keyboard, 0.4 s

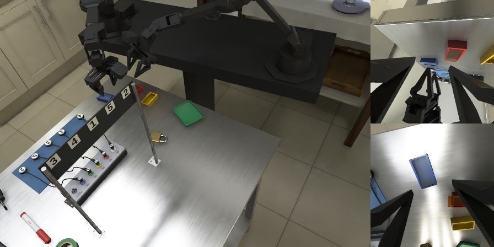R -365 751 825, -3 100 -1, 47 2 88, 66. L -279 740 908, -60 69 -42, 57 -1 -82, 57. Camera 1658, -7 76 64, 100 9 0

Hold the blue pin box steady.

R> f5 s5 q3 L> a26 f14 w9 k2 e1 j1
